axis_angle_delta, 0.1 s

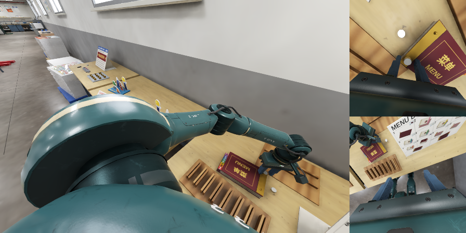R 383 -159 420, 9 2 -100, 7 -100 -1, 83. L 569 65 50, 1 0 -100, -75 66 -1, 36. Base. Head 59 40. Camera 73 72 602, 40 65 -64, 86 -52 0

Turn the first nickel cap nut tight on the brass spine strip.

right position: 1.1 3.1 -4.9; rotation: 0.19 -0.79 0.58 7.8; gripper: 6.4
left rotation: 0.00 0.00 1.00 28.5
base: 0.0 0.0 0.0
head: -0.1 0.0
